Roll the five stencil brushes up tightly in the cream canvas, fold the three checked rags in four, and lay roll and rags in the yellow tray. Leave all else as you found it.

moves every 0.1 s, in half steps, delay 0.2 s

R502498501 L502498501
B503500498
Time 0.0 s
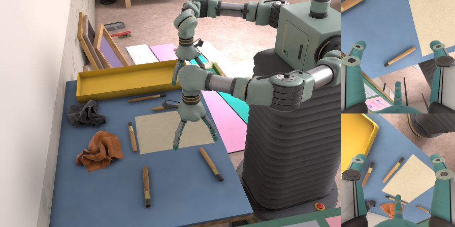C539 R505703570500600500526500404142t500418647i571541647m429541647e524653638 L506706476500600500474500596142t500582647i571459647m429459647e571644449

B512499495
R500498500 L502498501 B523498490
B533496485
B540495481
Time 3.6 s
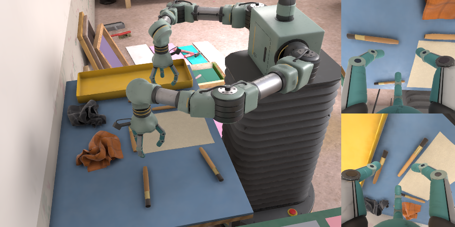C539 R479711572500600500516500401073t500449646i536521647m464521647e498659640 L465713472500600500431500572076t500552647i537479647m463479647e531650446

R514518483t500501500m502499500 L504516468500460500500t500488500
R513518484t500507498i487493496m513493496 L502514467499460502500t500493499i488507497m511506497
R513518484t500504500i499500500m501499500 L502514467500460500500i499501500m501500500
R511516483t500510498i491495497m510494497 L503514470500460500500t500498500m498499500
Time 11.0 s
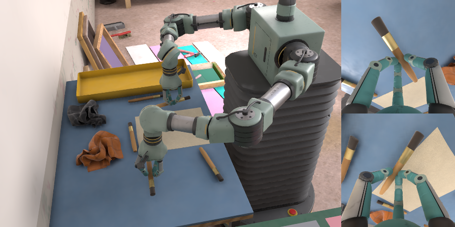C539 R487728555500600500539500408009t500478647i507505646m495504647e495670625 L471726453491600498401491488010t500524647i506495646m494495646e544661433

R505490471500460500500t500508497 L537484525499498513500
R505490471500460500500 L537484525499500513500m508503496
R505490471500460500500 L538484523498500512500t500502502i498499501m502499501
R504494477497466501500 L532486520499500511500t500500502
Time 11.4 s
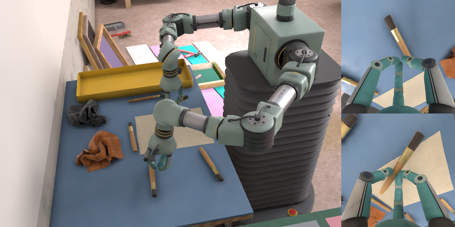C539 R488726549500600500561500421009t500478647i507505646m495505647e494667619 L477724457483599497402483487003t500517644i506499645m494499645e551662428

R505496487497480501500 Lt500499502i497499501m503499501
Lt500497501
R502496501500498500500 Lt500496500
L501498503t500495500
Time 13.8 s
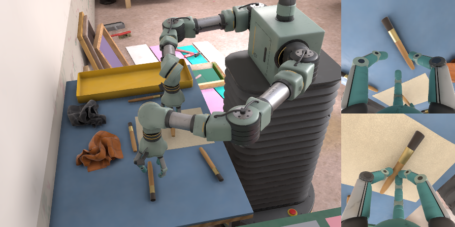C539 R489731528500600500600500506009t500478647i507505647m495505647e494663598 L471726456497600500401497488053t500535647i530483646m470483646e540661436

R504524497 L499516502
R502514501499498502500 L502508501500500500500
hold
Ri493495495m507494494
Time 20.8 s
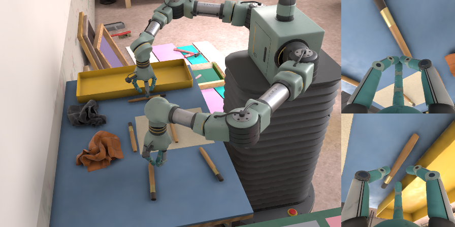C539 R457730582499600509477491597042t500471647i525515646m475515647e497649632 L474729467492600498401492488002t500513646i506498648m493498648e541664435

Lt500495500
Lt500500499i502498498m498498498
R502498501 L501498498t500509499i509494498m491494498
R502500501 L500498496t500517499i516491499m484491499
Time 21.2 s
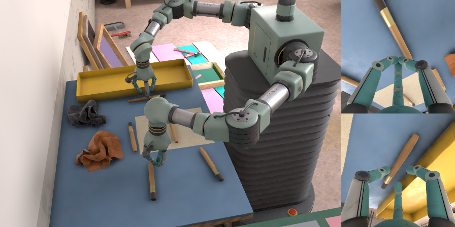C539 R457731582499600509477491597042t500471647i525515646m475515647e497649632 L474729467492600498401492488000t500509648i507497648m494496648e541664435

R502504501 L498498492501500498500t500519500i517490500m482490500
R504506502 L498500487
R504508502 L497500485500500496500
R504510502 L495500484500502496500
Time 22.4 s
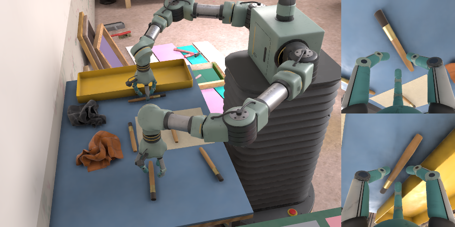C539 R457735582499600509477491597042t500471647i525515646m475515647e496652632 L471730459497600499401497489044t500530647i526485647m474485646e539664437

R502506501 L499500490501502498500
L499500493
R502500501
L501498498498500499500
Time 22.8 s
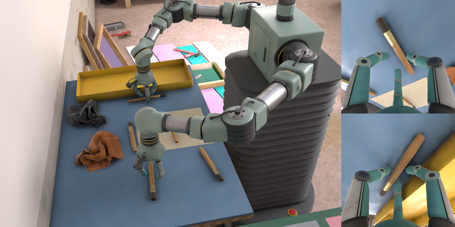C539 R457737582499600509477491597042t500471647i525515646m475515647e496654632 L470731457499600500401499489044t500530647i526485647m474485646e539664438

hold
L502496501
hold
Rt500503500i497498500m503498500
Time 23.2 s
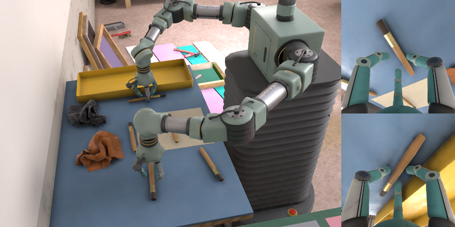C539 R457737582499600509477491597041t500472647i525515646m475515647e496654632 L470731456500600500401500490044t500530647i526485647m474485646e538664438

Rt500505500i496497500m505497500 L502498501
Rt500505500 L502502501
Rt500505500i496498500m505497500 L502506501
Rt500502499i498499499m503498499 L504510502
Rt500505498i493496497m507496497 L504512502
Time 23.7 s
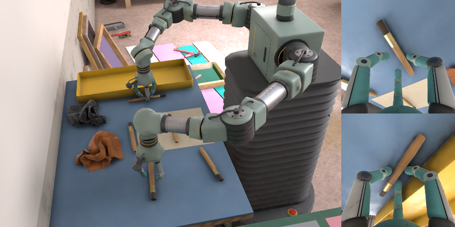C539 R457738582499600509477491597034t500475647i522513647m478513647e496654632 L470731456500600500401500490044t500530647i526485647m474485646e538664438

Rt500508497i489494496m511494495 L503514504
Rt500509497i489493496m511493495 L501514503
L502514501
Ri495495498 L502512501
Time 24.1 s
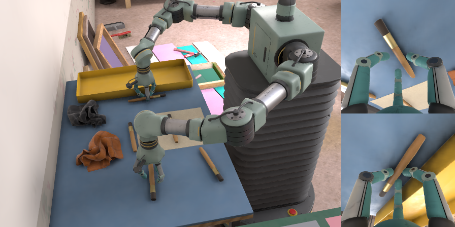C539 R457738582499600509477491597020t500480645i515510644m486509645e496654632 L470734456500600500401500490044t500530647i526485647m474485646e538665439

Rt500505499i499497499m501497499 L504510502
Rt500503499i502498500m499498500 L504508502
Rt500502500i503499501m497499501 L504506502
Rt500501499i504500501m496499501
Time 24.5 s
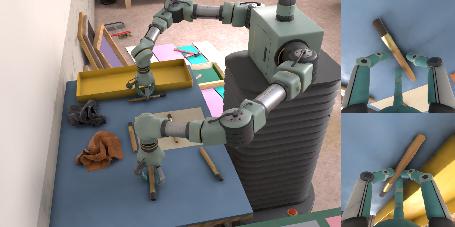C539 R457738582499600509477491597015t500481645i511509644m490509644e496654632 L470737456500600500401500490044t500530647i526485647m474485646e538667439

Rt500501500i504500501m496499501 L502498501500498500500
Rt500500501i504500501m496500501
Rm497500501
Ri503500501m497500501
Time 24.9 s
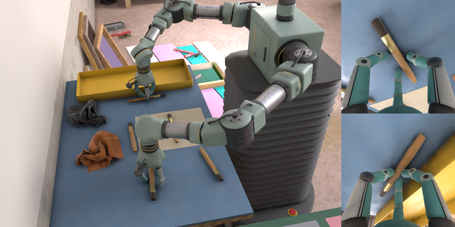C539 R457738582499600509477491597019t500481646i514510645m487509645e496654632 L470738456500600500401500489044t500530647i526485647m474485646e538668439

Rt500500499 Lt500497500i497502500m503502500
Ri502500501m498500501 Lt500495500i495503500m504502500
Lt500495500m504502500
Lt500495500i495503500m504502500
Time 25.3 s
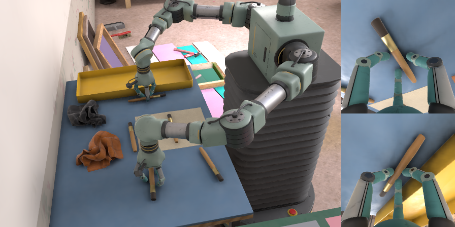C539 R457738582499600509477491597022t500480647i516510646m485510645e496654632 L470738456500600500401500489043t500529647i525485647m474485646e538668439

Rt500502500i499499500m501499500 Lt500495500i496502500m504502500
Ri498498499m502498499 Lt500497500m504502500
Lt500497499i495503498m504503499
Lt500493497i491506496m509505496
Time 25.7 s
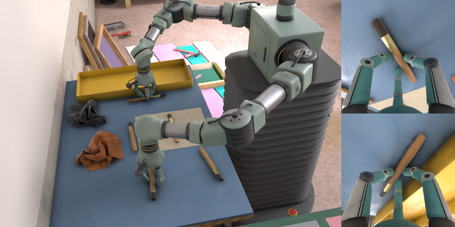C539 R457738582499600509477491597024t500480646i517510646m484510646e496654632 L470738456500600500401500489032t500523647i520488647m478487647e538668439

Ri500499500m500499500 Lt500491496i488507494m511507494
Lt500492497i492505496m508505496
Ri501500500 Lt500494498i496504498m503503499
Lt500495499i499503500m500502500
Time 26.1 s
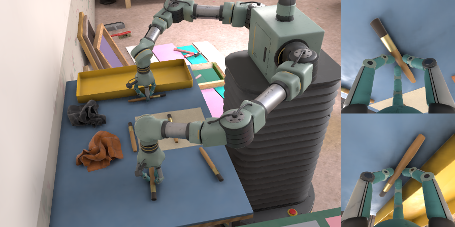C539 R457738582499600509477491597022t500480647i516510646m485510646e496654632 L470738456500600500401500489018t500519646i512491644m487491644e538668439

Rm499500500 Lt500497499i501502500m498502500
Lt500498499i502501501m497501501
Rt500501500 Lt500498499i503501501m497500501
R504498502498500499500 Lt500500499i505500501m495500501
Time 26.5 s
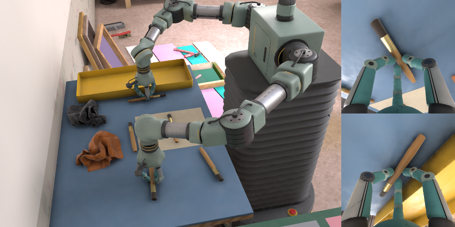C539 R457738582499600509477491597022t500480647i517510646m484510646e496654632 L470738456500600500401500489016t500519646i511491644m488491644e538668439

R504500502494500499500 Lt500504501i508498502m493498502
R503500504489500499500 Lt500507501i511496502m491497502
R501500503489500499500 Lt500507501m492496502
R501500503489500499500 L501498503m495498501
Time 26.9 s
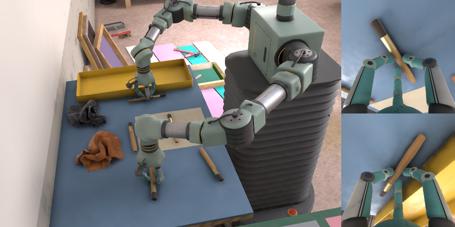C539 R457738582499600508477492597023t500480647i517510646m484510646e496654632 L470738456500600500401500489023t500521646i515490645m484490645e538668439

R502500501492500498500 Lm498499500
R504500502494500499500i501500501
hold
hold
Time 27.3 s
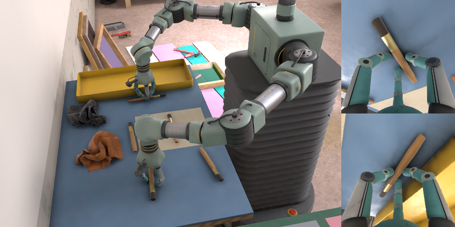C539 R457738582500600501477499597023t500480647i517510646m484510646e497656636 L470738456500600500401500489038t500527647i523487647m476487647e538668439

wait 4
Li501500500
L504500502
hold
L502502501
hold
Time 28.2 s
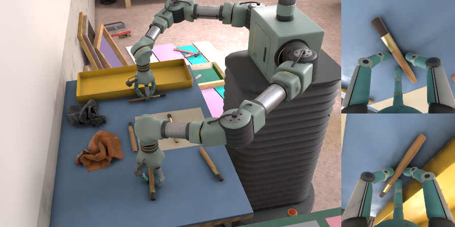C539 R457738582500600500477500597024t500480647i518511647m484510646e497656636 L470738456500600500401500489039t500528647i524487647m476487646e538668439

Li500499500
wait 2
Lt500495500i496502500m504502500
hold
Lt500495500
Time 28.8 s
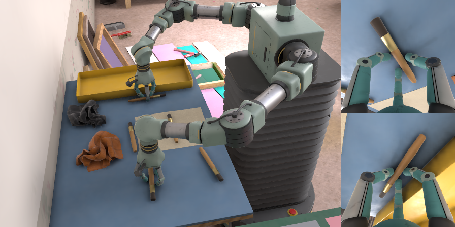C539 R457738582500600500477500597024t500480647i518511647m484510646e497656636 L469738456500600500401500489038t500527647i524486646m476486646e538668439

Lt500498499
L504500500t500495498i493504498m506504498
Lt500491496i489507495m511506495
L504500502t500491497i489507495m511507495
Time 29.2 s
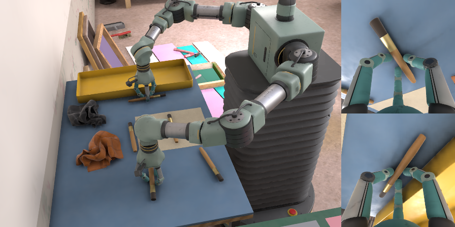C539 R457738582500600500477500597024t500480647i518511647m484510646e497656636 L469738456500600500401500489029t500522646i520488646m480488646e538668439

L504500502m508506496
Lt500492497
hold
Lt500494498i500503500m500503500
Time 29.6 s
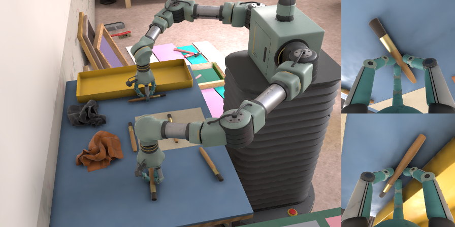C539 R457738582500600500477500597024t500480647i518511647m484510646e497656636 L470738456500600500401500489015t500520646i510491643m490492643e538668439

Lt500495499i501502501m499502501
Lt500496499i502501501m497501501
Lt500497499i504500501m496500501
Lt500498499i505500501m495500501
Lt500499500i505500502m495500502
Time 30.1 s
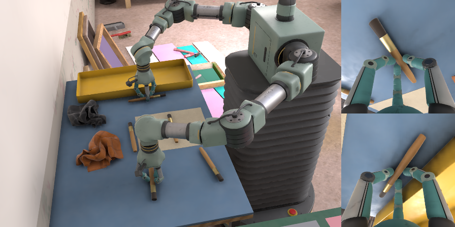C539 R457738582500600500477500597024t500480647i518511647m484510646e497656636 L470738456500600500401500489016t500520646i511491644m489491643e538668439

Li504500502m496500502
Lt500497499i500502500m500502500
Lm500502500
Lt500498499i501501500m499501500
